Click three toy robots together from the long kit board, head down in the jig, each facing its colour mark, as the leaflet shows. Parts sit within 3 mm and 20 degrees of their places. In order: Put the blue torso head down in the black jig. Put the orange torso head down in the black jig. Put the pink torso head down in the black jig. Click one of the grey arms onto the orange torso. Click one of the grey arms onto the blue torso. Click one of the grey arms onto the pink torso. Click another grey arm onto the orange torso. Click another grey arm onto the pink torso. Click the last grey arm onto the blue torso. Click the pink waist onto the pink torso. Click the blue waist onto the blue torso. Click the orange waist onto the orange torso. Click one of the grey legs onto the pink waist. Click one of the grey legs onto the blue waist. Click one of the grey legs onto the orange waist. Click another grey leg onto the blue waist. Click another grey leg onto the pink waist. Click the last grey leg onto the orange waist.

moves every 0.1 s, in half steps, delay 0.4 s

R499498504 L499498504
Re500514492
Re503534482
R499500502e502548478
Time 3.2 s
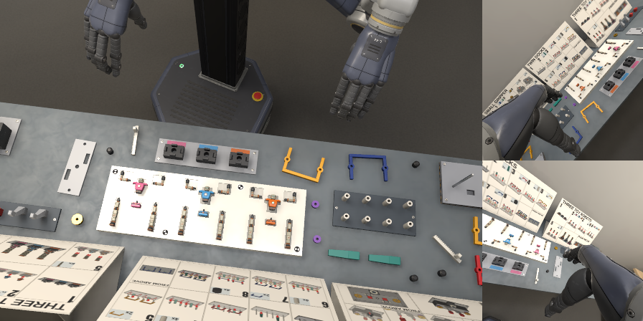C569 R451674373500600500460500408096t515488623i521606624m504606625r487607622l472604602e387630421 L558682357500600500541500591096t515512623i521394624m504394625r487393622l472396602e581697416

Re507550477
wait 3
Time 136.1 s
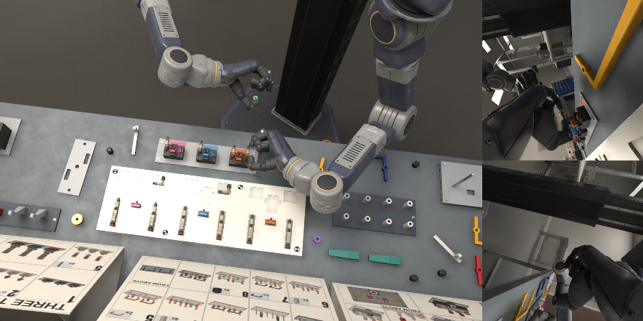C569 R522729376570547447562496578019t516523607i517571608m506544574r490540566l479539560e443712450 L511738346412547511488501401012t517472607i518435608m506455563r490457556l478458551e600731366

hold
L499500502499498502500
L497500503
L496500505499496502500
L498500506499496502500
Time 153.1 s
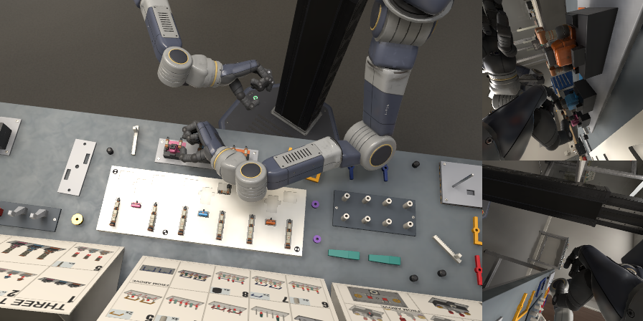C569 R522729376570547447562496578019t516523607i517571608m506544574r490540566l479539560e443712450 L470738351410543508491499400012t518472607i518435608m506455562r490458556l478458551e581725345

L502506501
L501506502
hold
L502504501
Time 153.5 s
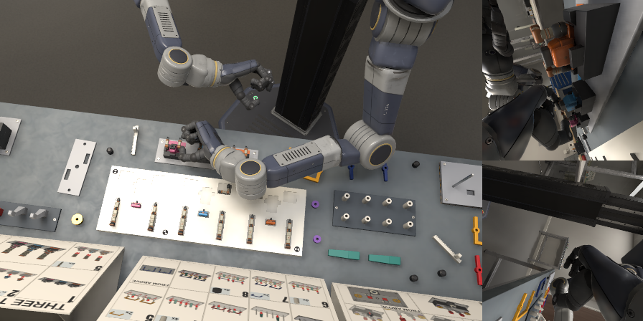C569 R522729376570547447562496578019t516523607i517571608m506544574r490540566l479539560e443712450 L469739351410543506492499400012t518472607i518435608m506455562r490458556l478458551e582725346

hold
hold
L500498500
L500494500
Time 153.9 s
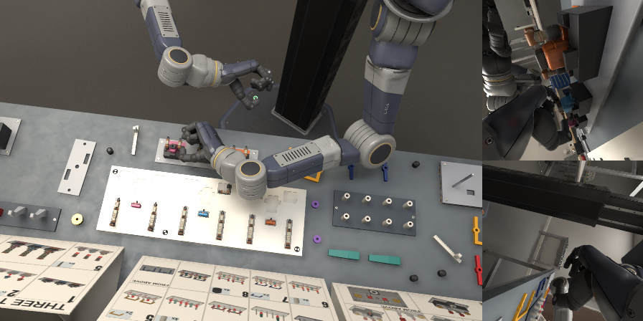C569 R522729377570547447562496578019t516523607i517571608m506544574r490540566l479539560e443712450 L469740351410543507492499400012t517472607i518435608m506455562r490458556l478458551e582726346

L500492500
hold
L501496502
hold
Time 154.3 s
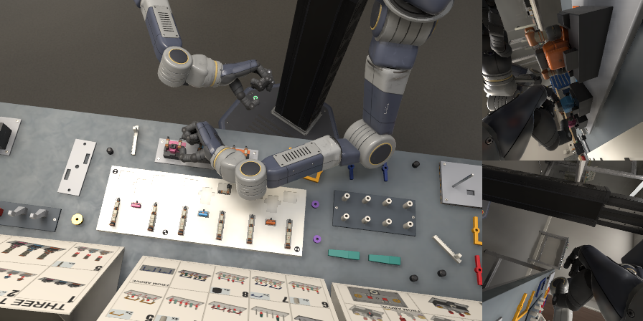C569 R522729376570547447562496578019t516523607i517571608m506544574r490540566l479539560e443712450 L469740351410543507492499400012t517472607i518435608m506455562r490458556l478458551e582726346

hold
L502498501
hold
hold
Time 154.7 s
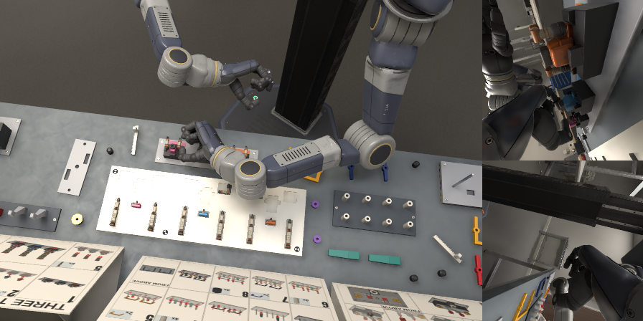C569 R522729376570547447562496578019t516523607i517571608m506544574r490540566l479539560e443712450 L469739351410543507492499400012t518472607i518435608m506455562r490458556l478458551e581725346

hold
L501502502t501494497i500507497
L501504502t500498499i500502499
Lt500501500i500499500
Lt499502500i500498500
L502500501t499504501i500496500
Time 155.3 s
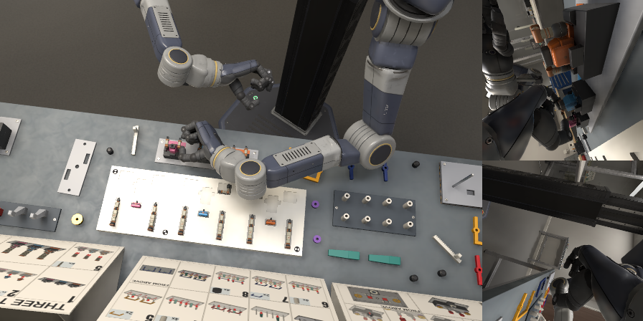C569 R522729376570547447562496578019t516523607i517571608m506544574r490540566l479539560e443712450 L469739351410543507492499400012t518472607i518435608m506455562r490458556l478458551e581725346

Lt499504500i499495500m500501503r500501502l500501502
L504498501m500501506r500501504l501503503
L506494502r500503505l500502505
L512490501m500500506r500501506l500501503
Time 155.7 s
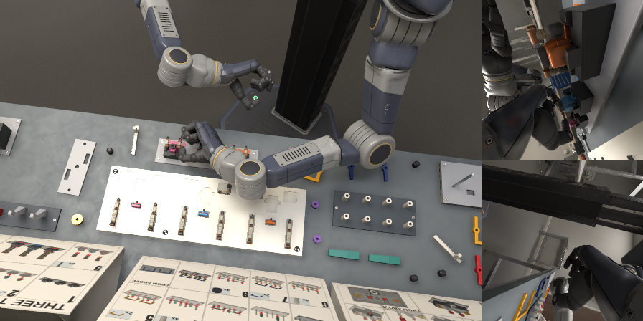C569 R522729376570547447562496578019t516523607i517571608m506544574r490540566l479539560e443712450 L469740351410543507492499400014t518473607i518434608m506455562r490458556l478458551e581726346

L521484500m500500506l500500502e515500500
L530474498m500500505r500499503l501500502e520500502
L534468499500498500500r500500502e520502504
L523466498504494493500r500500502l500500502
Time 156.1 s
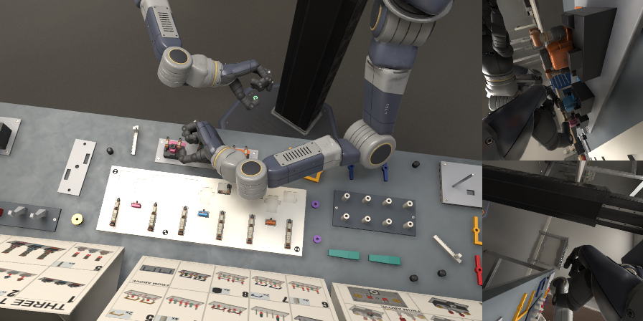C569 R522729376570547447562496578019t516523607i517571608m506544574r490540566l479539560e443712450 L470739351410543507492499400019t517477607i517430608m506456568r490460560l478461555e582726347

L512462495508490486500m500500501l500500502
L507456490512488480500
L508450488515484477500r500500501
L508452486516482473500
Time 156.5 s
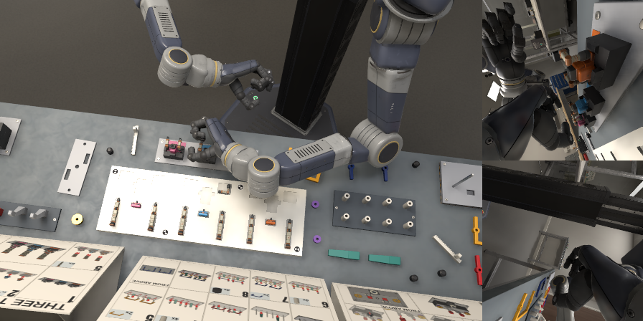C569 R522729376570547447562496578019t516523607i517571608m506544574r490540566l479539560e443712450 L476734350410544505494499400019t517477607i517430608m506456573r490460565l479461558e586726348

L508458486516482473500
L509468484515480475500
L511476484515480475500
L511486482515480475500e499476475
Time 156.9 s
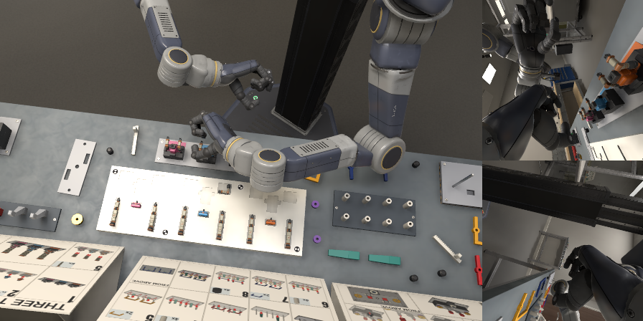C569 R522729376570547447562496578019t516523607i517571608m506544574r490540566l479539560e443712450 L478724348418558501505509401019t517477607i517430608m506456574r490460566l479461559e586723342

L511498482518480474500e500480477
L512508480517480476500e500486485
L511514482517482476500
L513520483517480476500
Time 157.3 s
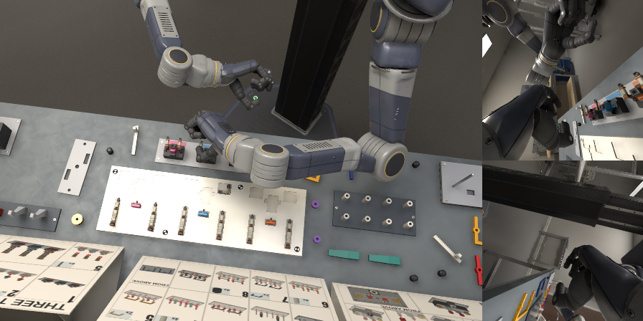C569 R522729376570547447562496578019t516523607i517571608m506544574r490540566l479539560e443712450 L480719344431573498522518404019t517477607i517430608m506456574r490460566l479461559e584718336

L511520482519480478500
L511516482519480478500
L511512484519480478500
L511508484518478480500
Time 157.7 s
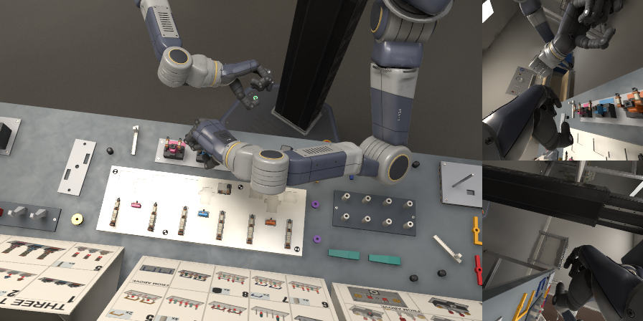C569 R522729376570547447562496578019t516523607i517571608m506544574r490540566l479539560e443712450 L483721339447585500540525412019t517477607i517430608m506456574r490460566l479461559e585715332

L511502484520478481500
L511500484520478481500
L511498484520478481500
L513500485519478478500
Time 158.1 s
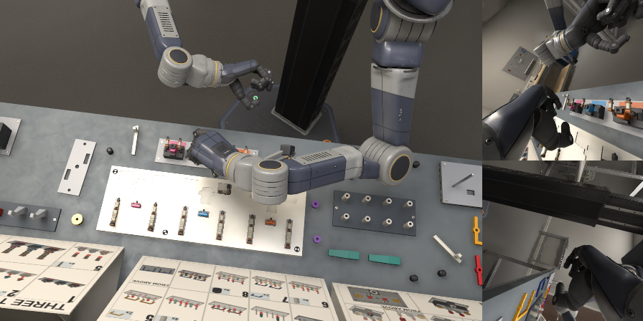C569 R522729376570547447562496578019t516523607i517571608m506544574r490540566l479539560e443712450 L486725335462592506557529423019t517477607i517430608m506456574r490460566l479461559e585714331

L513504483519480478500e504486487
L511508482518480480500
L511512484518478480500
L513518485519478478500
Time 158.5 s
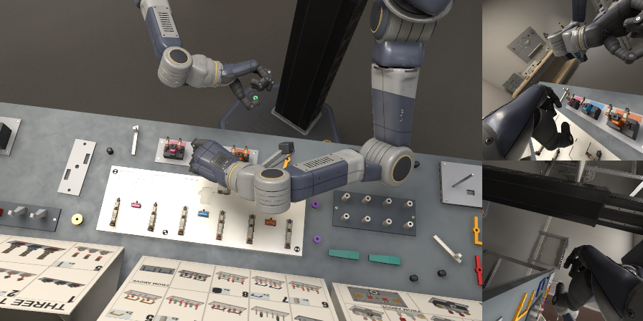C569 R522729376570547447562496578019t516523607i517571608m506544574r490540566l479539560e443712450 L488726332474595515574529439019t517477607i517430608m506456574r490460566l479461559e585713331

L513522483519478478500
L513526485517478478500
L513528485517480478500
L513528485517480476500
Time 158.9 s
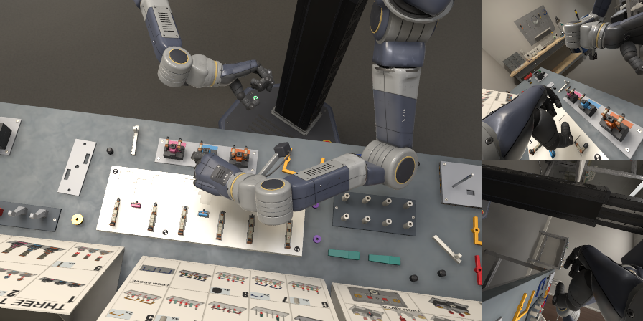C569 R522729376570547447562496578019t516523607i517571608m506544574r490540566l479539560e443712450 L491728328487596526587524456019t517477607i517430608m506456574r490460566l479461559e586711329

L512528487517480478500
L511524491513482483500
L508518494510488486500
L505510495505492489500
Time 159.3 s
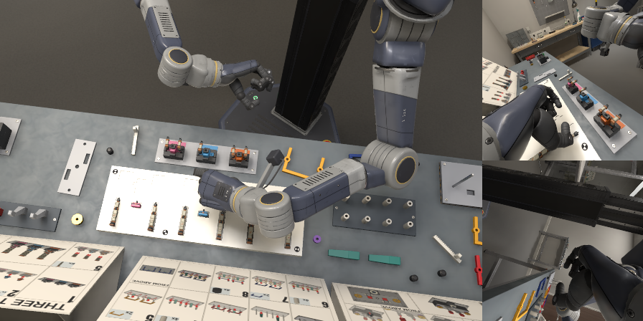C569 R522729376570547447562496578019t516523607i517571608m506544574r490540566l479539560e443712450 L495734325498593538596513474019t517477607i517430608m506456574r490460566l479461559e586711329

L505506497502494494500
L504502499501496498500
L501500502502500499500
hold
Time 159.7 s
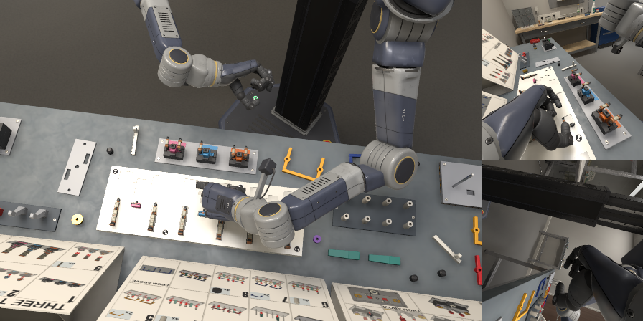C569 R522729376570547447562496578019t516523607i517571608m506544574r490540566l479539560e443712450 L497739323505588547599502486019t517477607i517430608m506456574r490460566l479461559e586711329

L500500500500500500500
hold
hold
L503502503e503496497
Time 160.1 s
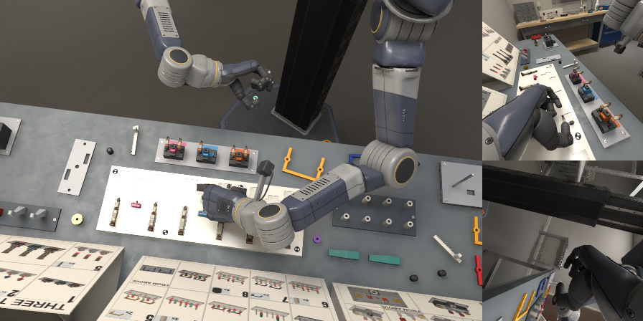C569 R522729376570547447562496578019t516523607i517571608m506544574r490540566l479539560e443712450 L497740323506587548599500487019t517477607i517430608m506456574r490460566l479461559e586711329

L503510503
L502520501
L501530502
L499526502
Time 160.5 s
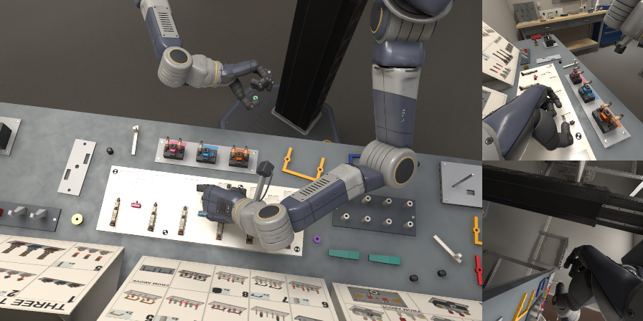C569 R522729376570547447562496578019t516523607i517571608m506544574r490540566l479539560e443712450 L497740322506587548599500488019t517477607i517430608m506456574r490460566l479461559e586711328

L499518502
L501510502
hold
L502500501
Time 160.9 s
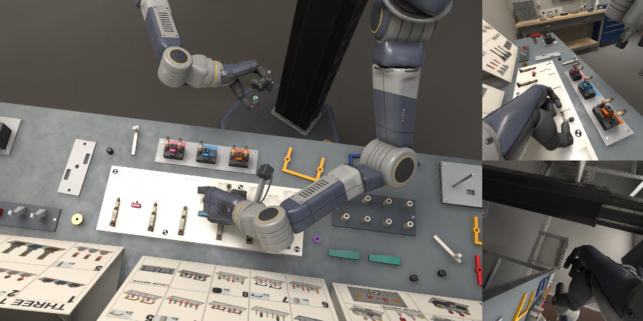C569 R522729376570547447562496578019t516523607i517571608m506544574r490540566l479539560e443712450 L497745322506587548599500488019t517477607i517430608m506456574r490460566l479461559e586712329

hold
hold
hold
hold
Lt500495500i500506500
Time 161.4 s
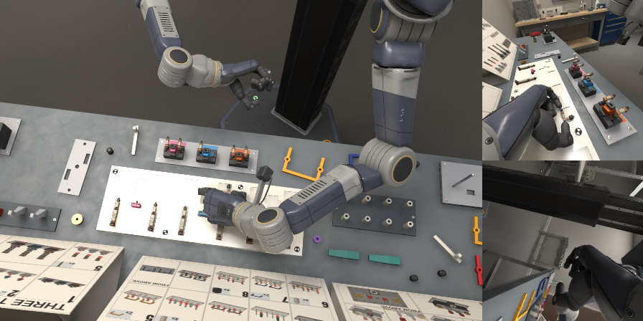C569 R522729376570547447562496578019t516523607i517571608m506544574r490540566l479539560e443712450 L497747322506587548599500488019t517477607i517430608m506456574r490460566l479461559e586713330

hold
Li501506500
Li501506500
Li500503500
L501500502t500500499i500503498m500500499r500500499
Lt500496497i501505496m500500497r500500497l500500498
Lt501493497i502507496l501500497
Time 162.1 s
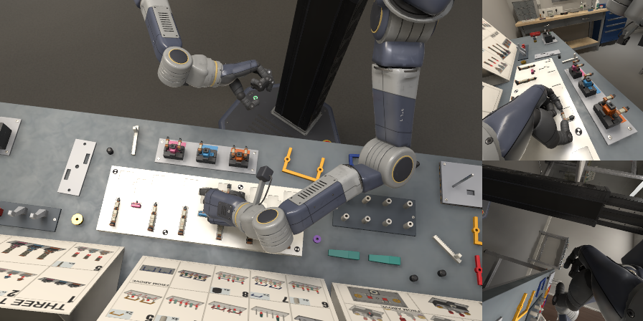C569 R522729376570547447562496578019t516523607i517571608m506544574r490540566l479539560e443712450 L497747322506587548599500488012t517473607i517435608m506456574r490460566l479461559e586713330

Lt500494497m500500497r500500497
Lt500493497i501510496m500500497r500500497l501499497
Lm500500497r500500497
Li501510496m500500497r500500497l500500498
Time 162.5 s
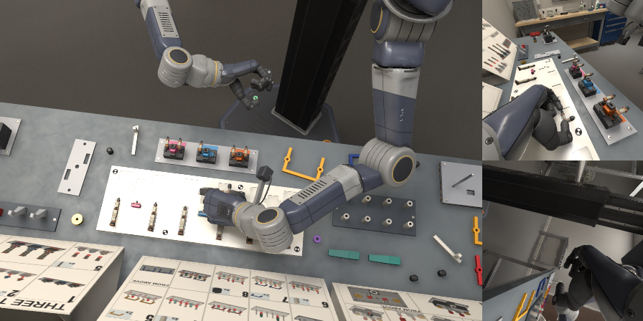C569 R522729376570547447562496578019t516523607i517571608m506544574r490540566l479539560e443712450 L497747322506587548599500488012t517473607i518436608m506456573r490460565l479461559e586713330

Lm500500497r500500497l500500498
L502496501
L502492501m500500497r500499497l500499498
L499484502
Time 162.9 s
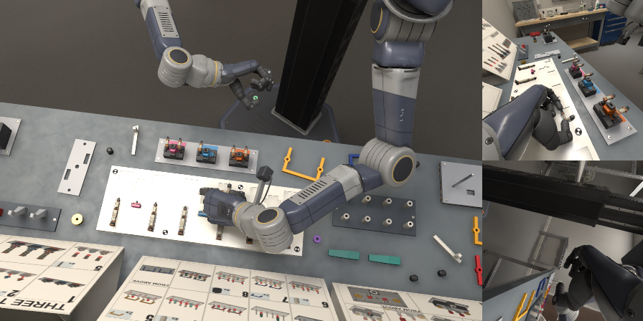C569 R522729376570547447562496578019t516523607i517571608m506544574r490540566l479539560e443712450 L497747322506587548599500488011t518473607i517436608m506456569r490460561l479460555e586713330

L499478502m500500497l500499498
L501474502m500499498r499499499
L501476502
L501480502
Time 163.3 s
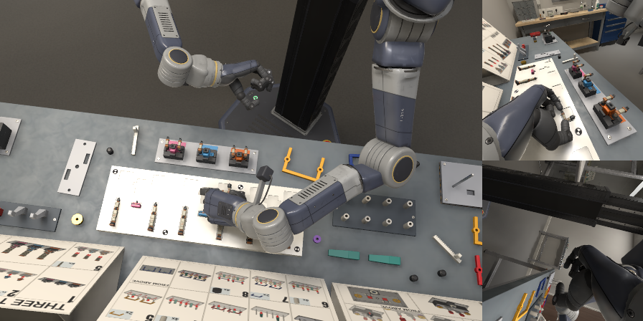C569 R522729376570547447562496578019t516523607i517571608m506544574r490540566l479539560e443712450 L497747322506587548599500488011t518473607i517436609m506456566r491460558l479460553e586713330

L501486502r500499499l500499500
L502492501
L500496500
hold
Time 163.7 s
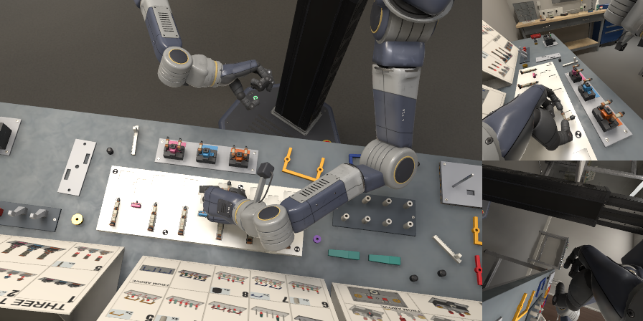C569 R522729376570547447562496578019t516523607i517571608m506544574r490540566l479539560e443712450 L497742322506587548599500488012t518473607i517436609m506455563r490458557l478459551e586712329

L501498502
hold
hold
hold
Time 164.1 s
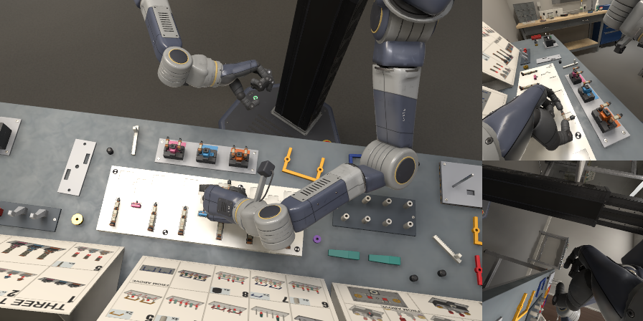C569 R522729376570547447562496578019t516523607i517571608m506544574r490540566l479539560e443712450 L497740322506587548599500488012t518473607i517436609m506455563r490458556l478458551e586711328

L500472506495506505500
L499442512487512511500e504482485
L498420516480516517500e505476481
L496410520480520519500e502476480
L498414522479520521500e499476481
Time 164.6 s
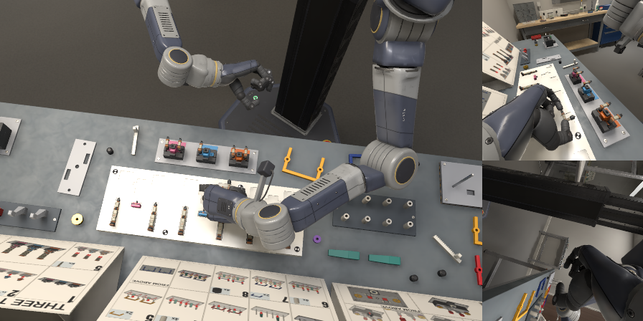C569 R522729376570547447562496578019t516523607i517571608m506544574r490540566l479539560e443712450 L497739323506588548599500487012t518473607i517436609m506455563r490458556l478458551e586711328

L498426522477520521500
L498440522477520521500
L498456522477520521500
L498472522476518520500
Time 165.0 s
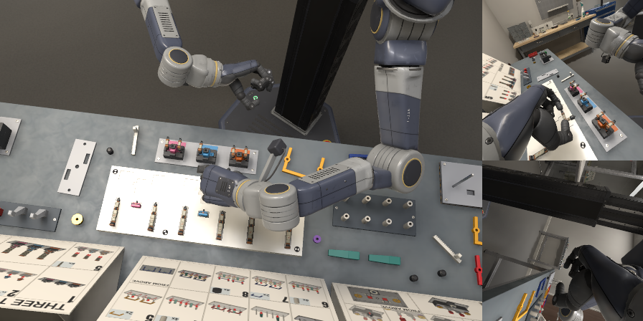C569 R522729376570547447562496578019t516523607i517571608m506544574r490540566l479539560e443712450 L496722325499594534596510474012t518473607i517436609m506455563r490458556l478458551e587707325

L498488522476518520500
L500504523476520520500
L500516523475520522500
L500524523477518523500
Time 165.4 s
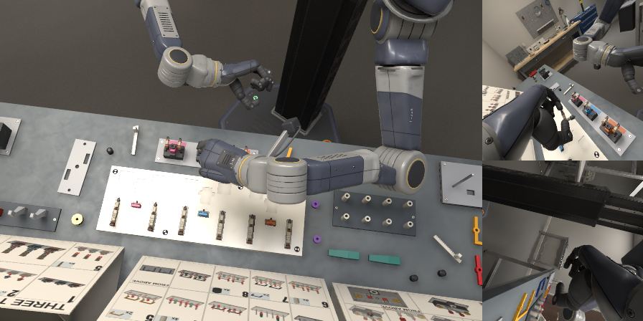C569 R522729376570547447562496578019t516523607i517571608m506544574r490540566l479539560e443712450 L495710329488598518588519457012t518473607i517436609m506455563r490458556l478458551e587704323

L500526521477518521500
L500524521477520521500e518526526
L500518521477522521500
L503510520477522521500t499492496r500499500
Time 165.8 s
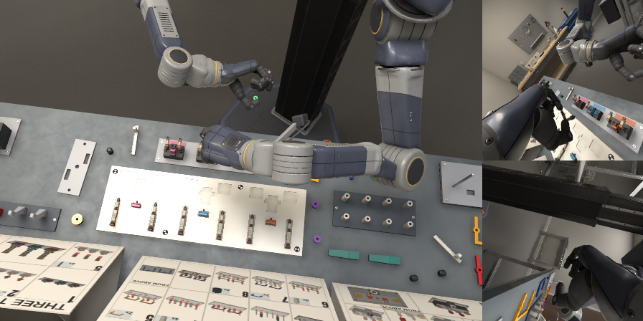C569 R522729376570547447562496578019t516523607i517571608m506544574r490540566l479539560e443712450 L494712333473596502577523441012t518473607i517436609m506455563r490458556l478458551e589708326

L505500518479522521500
L505490518479522521500
L503486518480524519500
L503486518482526520500
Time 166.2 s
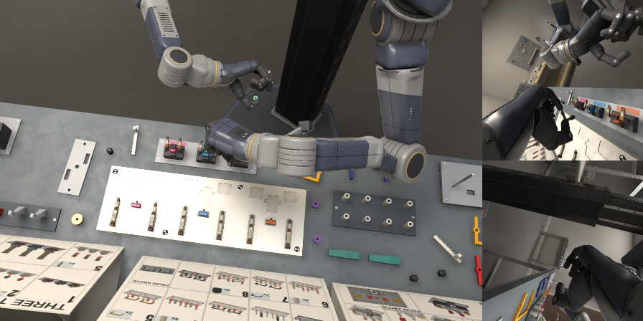C569 R522729376570547447562496578019t516523607i517571608m506544574r490540566l479539560e443712450 L493716337458590491563522426012t518473607i517436609m506455563r490458556l478458551e592714332

L506490516484526520500
L506498516484526520500
L504506516484526520500
L502516515484526520500
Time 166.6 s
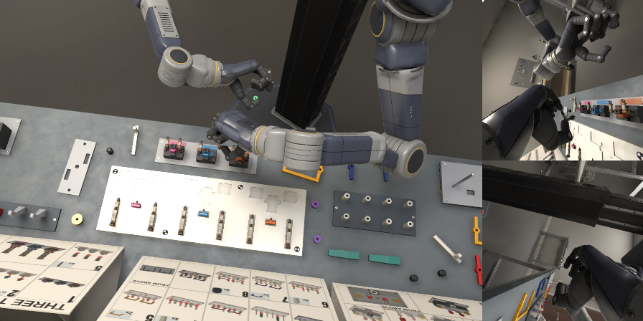C569 R522729376570547447562496578019t516523607i517571608m506544574r490540566l479539560e443712450 L493714340442580486546518413012t517472607i517436609m506455563r490457556l478458551e594717336

L500526515484526520500
L498536514486528521500
L499544512484528520500e505514526
L497552512484526520500e505514526
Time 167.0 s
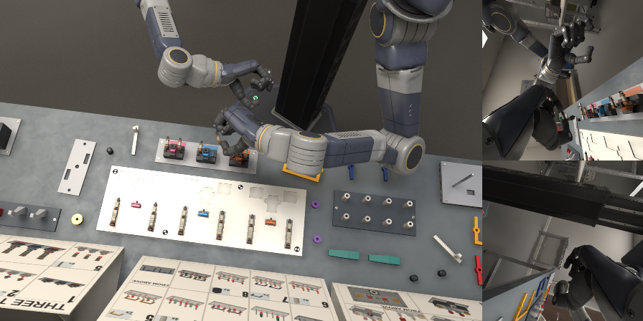C569 R522729376570547447562496578019t516523607i517571608m506544574r490540566l479539560e443712450 L494714344428568490525512404012t517472607i517436609m506455563r490457556l478458551e595720340

L495556509486524521500e499516527
L495550509486522519500e496512522
L496542507490516514500e496508513
L496538505494508507500e497506512
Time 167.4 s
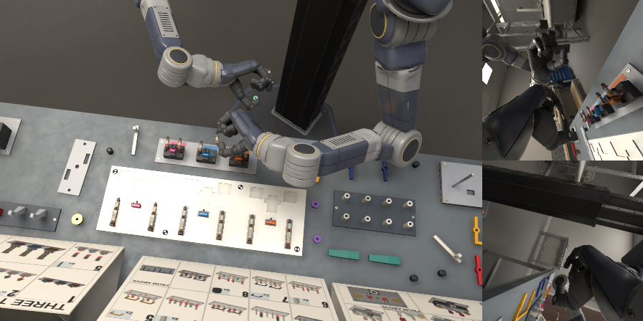C569 R522729376570547447562496578019t516523607i517571608m506544574r490540566l479539560e443712450 L493722347416555499504503400012t517472607i517436609m506455563r490457556l478458551e596724346

L498534501e497506510
L498526501e498502506
L499518502500500500500
L499510502
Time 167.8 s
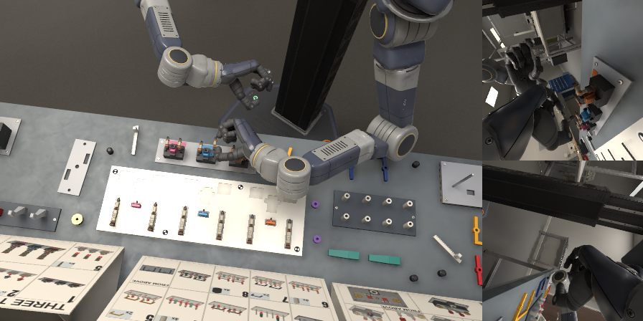C569 R522729376570547447562496578019t516523607i517571608m506544574r490540566l479539560e443712450 L491732348411544507490494401012t517472607i517436609m506455563r490457556l478458551e596727352

hold
hold
L502500501
hold
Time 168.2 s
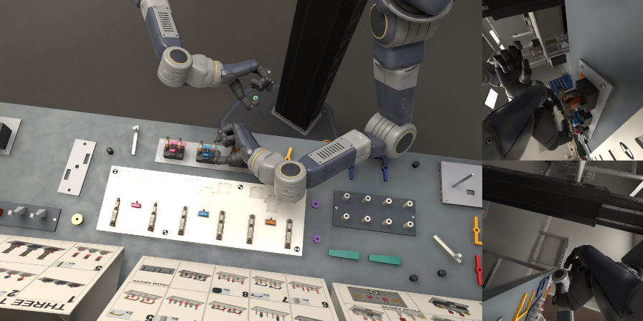C569 R522729376570547447562496578019t516523607i517571608m506544574r490540566l479539560e443712450 L490738348410544507489494401012t517472607i517436609m506455563r490457556l478458551e595728354

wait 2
L499498502
L499500504502498499500
L499502502
L499504502
L499506502
L501506502
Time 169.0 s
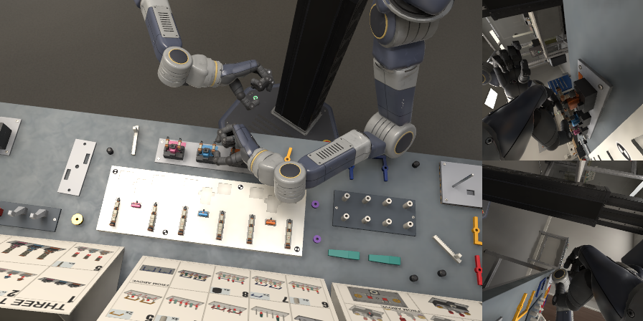C569 R522729376570547447562496578019t516523607i517571608m506544574r490540566l479539560e443712450 L490738348410544507489494401012t517472607i517436609m506455563r490457556l478458551e595728354

L502506501
L502506501
L502506501
hold
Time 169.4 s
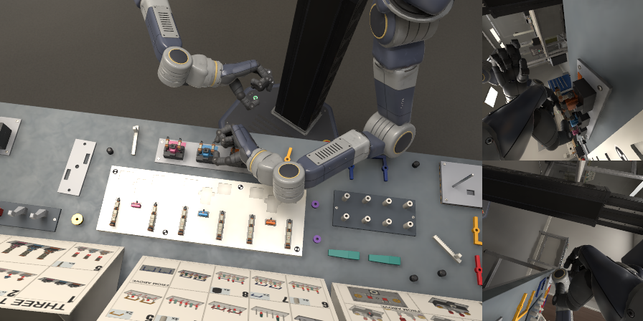C569 R522729376570547447562496578019t516523607i517571608m506544574r490540566l479539560e443712450 L490739349411544507490495401012t517472607i517436609m506455563r490457556l478458551e595728354

hold
L500502500
L500498500
L500494500
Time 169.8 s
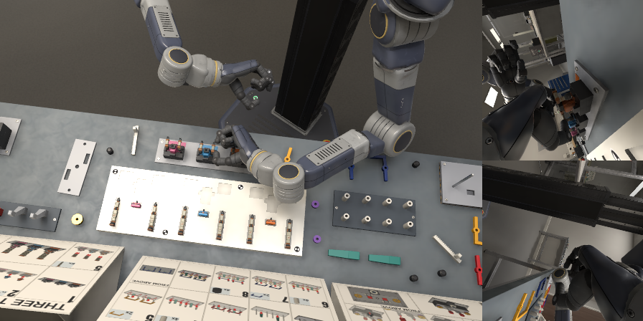C569 R522729377570547447562496578019t516523607i517571608m506544574r490540566l479539560e443712450 L490740349411544507490495401012t516472607i517436609m506455563r490457556l478458551e595729355

L500494500
L502494501
hold
L501496502
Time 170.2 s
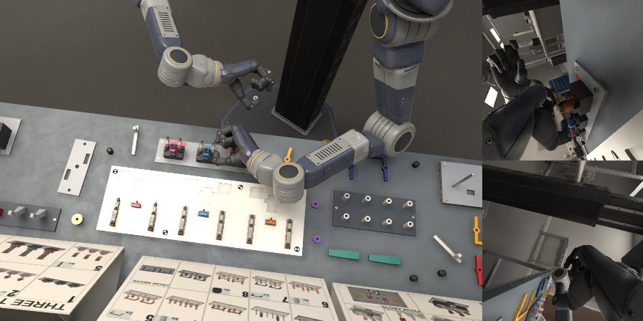C569 R522729376570547447562496578019t516523607i517571608m506544574r490540566l479539560e443712450 L490740349411544507490495401012t516472607i517436609m506455563r490457556l478458551e595729355

hold
hold
hold
L502502501t500496498i501505498
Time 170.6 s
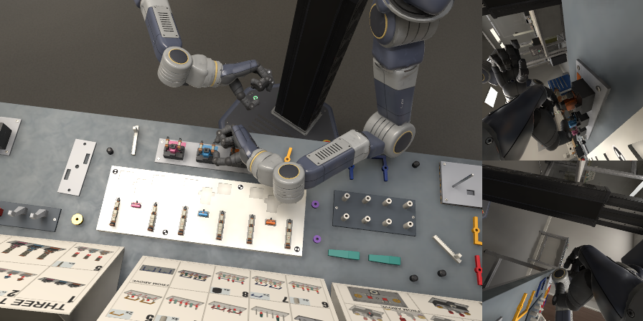C569 R522729376570547447562496578019t516523607i517571608m506544574r490540566l479539560e443712450 L490739348411544507490495401012t517472607i517436609m506455563r490457556l478458551e595728355

L502504501t499500500i500501500
L501504502t500502500i500498500
Lt500503500i500497500
Lt500505500i500494500m500500501
Li499494499m500501505r500500503l500500503
